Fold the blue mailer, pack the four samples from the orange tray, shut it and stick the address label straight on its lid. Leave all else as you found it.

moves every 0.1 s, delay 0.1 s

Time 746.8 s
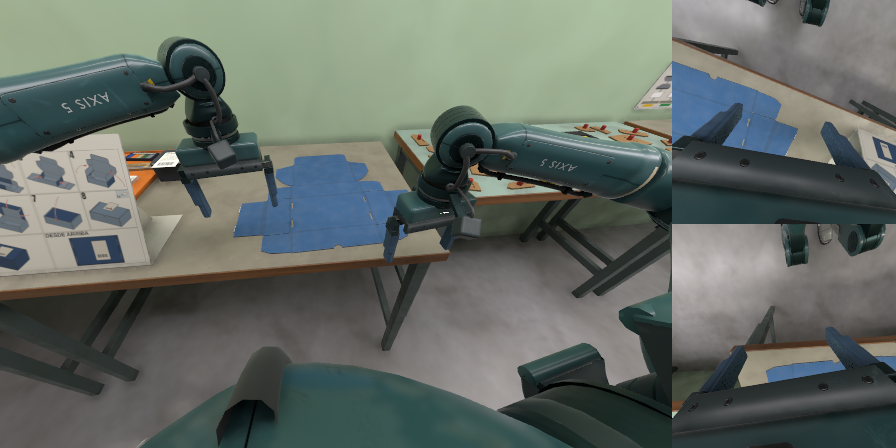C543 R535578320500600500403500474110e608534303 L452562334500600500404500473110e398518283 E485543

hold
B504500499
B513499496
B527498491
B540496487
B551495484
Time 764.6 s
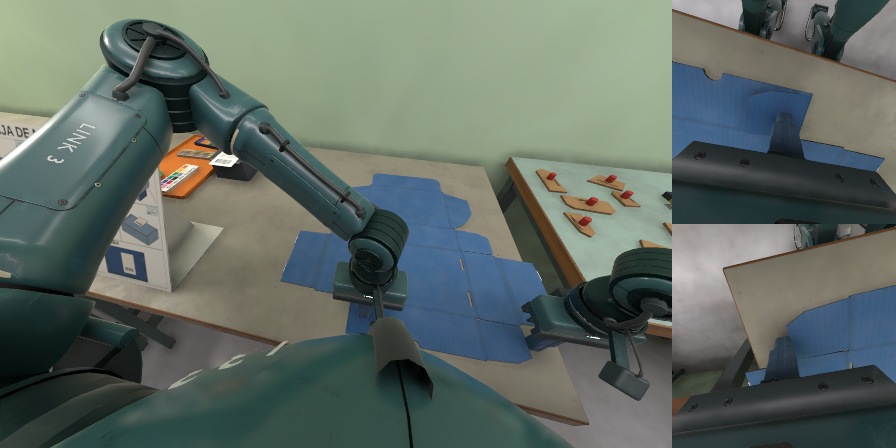C546 R584605282500600500402500519000e632539225 L511604296500600500402500518000e450513322 E512546

R487480502506500528500
R481479504506500529500
R473480506504500518500
R465483508501499504500
R458490508497499490500e505508550
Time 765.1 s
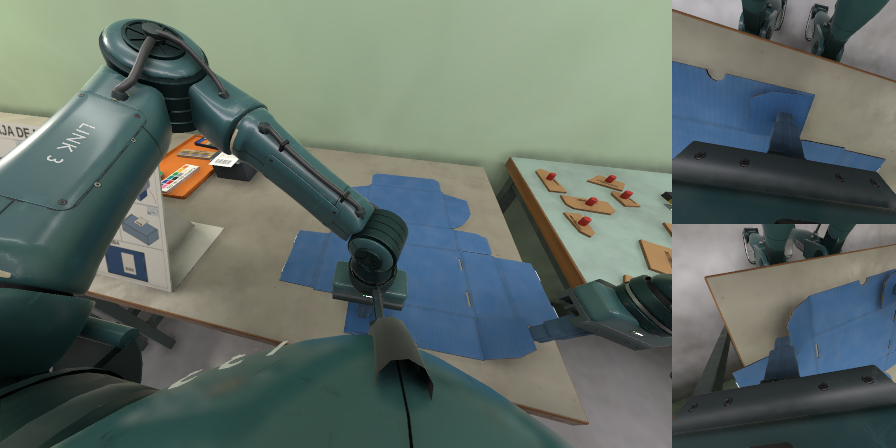C546 R577594284463593508409463518000e631535215 L510604297500600500402500518000e450513323 E512546

R457501508495499482500e501510574
R464507508496500478500
R469513506497500479500
R477522505498500485500
R484527503498500491500
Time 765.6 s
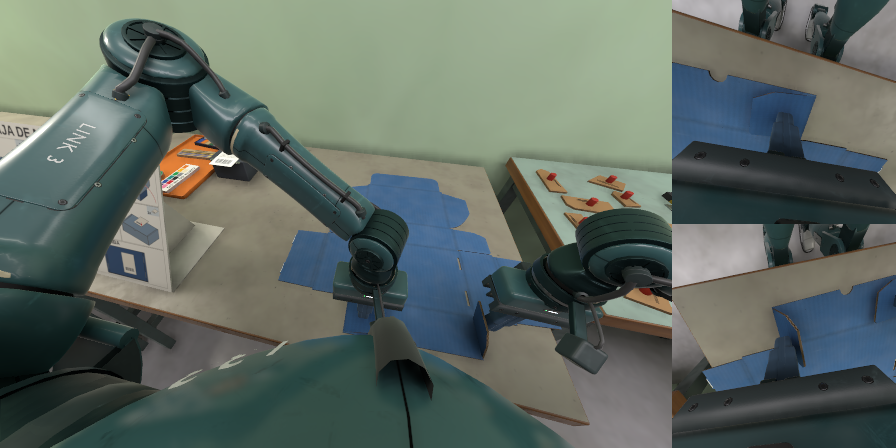C546 R560595286491600502402491518000e629539247 L511604296500600500402500518000e450513322 E512546

R492525501499500496500
R498519501 L499501501
R501511501 L488487504e485488497
L474473508
L463471514
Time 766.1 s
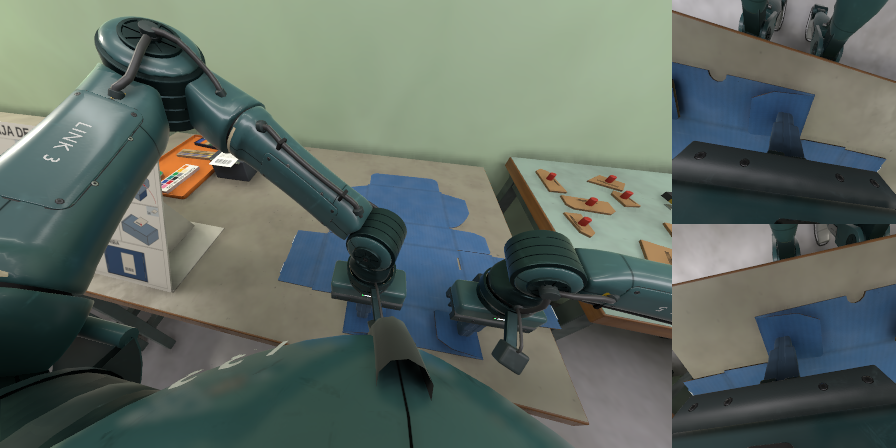C546 R555604287500600500402500518000e624545257 L509602297501600500402501518000e448511322 E512546

L460479520
L468489532
L479497543
L488501550e481505497
L493503552
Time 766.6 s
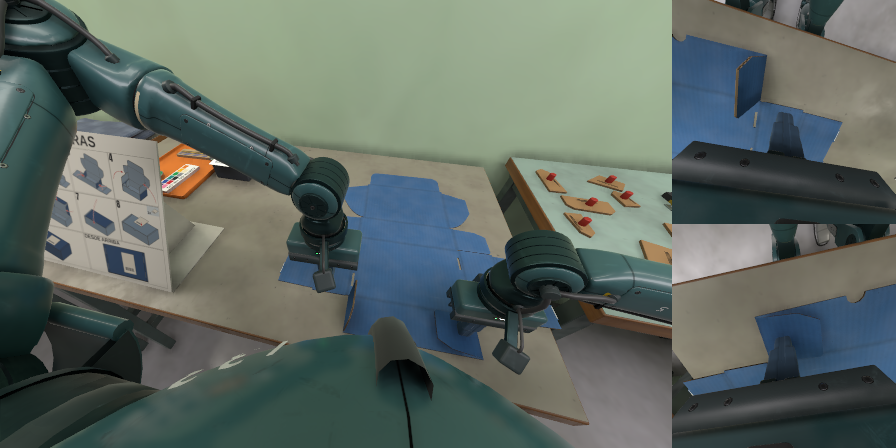C546 R555604287500600500402500518000e624545257 L492593310501600500402501518000e424507319 E512546

L496504553
R503501500 L496506553
R514488498 L498507552
R528473497 L500509551e512513507
R539470498 L503512550e517514508
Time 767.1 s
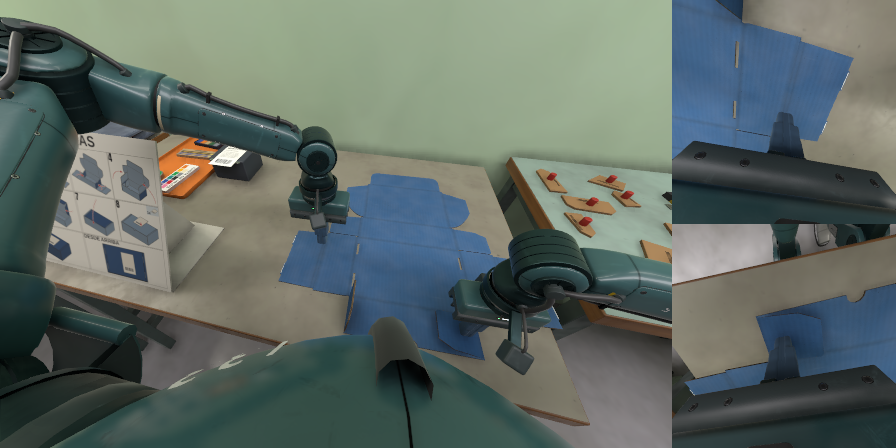C546 R557603287500600500402500518000e625543255 L489595337501600499402501518000e421513319 E512546

R544478504 L504515548e520517509
R540489519 L504517537
R533495534 L503516523
R525500544 L502518510
R520503548 L501518503
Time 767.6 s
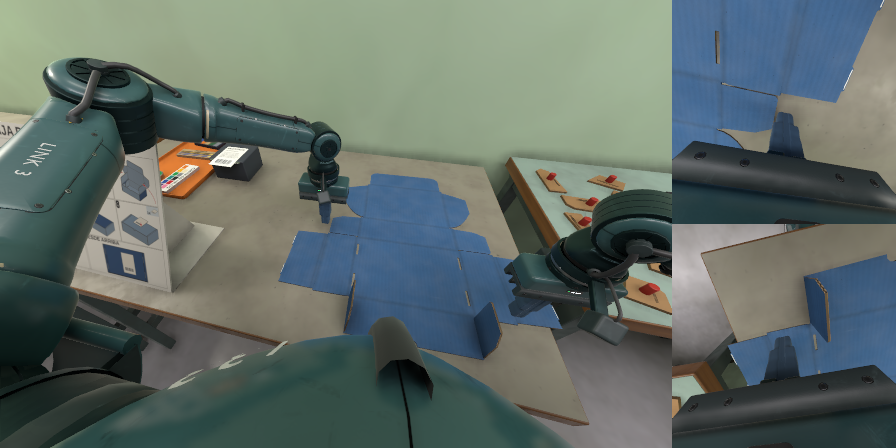C546 R578593296500600500402500518000e630538243 L490603358501600499402501518000e429522324 E512546

R517505549e491501530 L500513500
R516505549e490499530
R515507551
R512510551
R509512551
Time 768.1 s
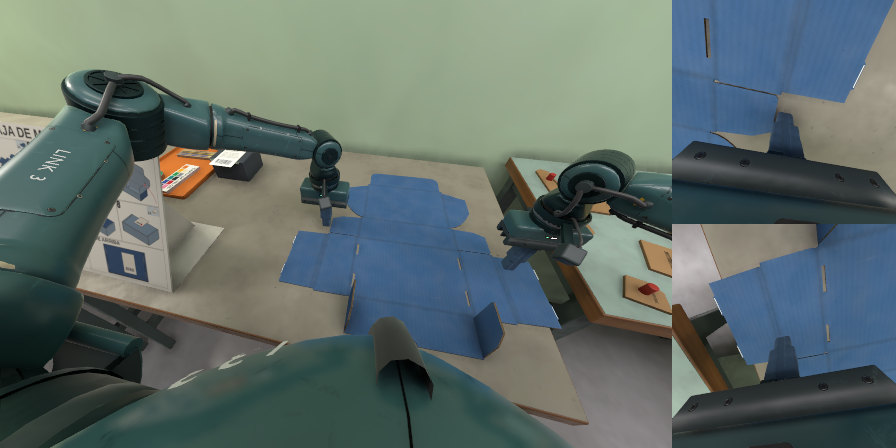C546 R586595319500600500402500518000e625538256 L491606359501600500402500518000e430523324 E512546

R507513547
R504509530
R501504512
hold
hold
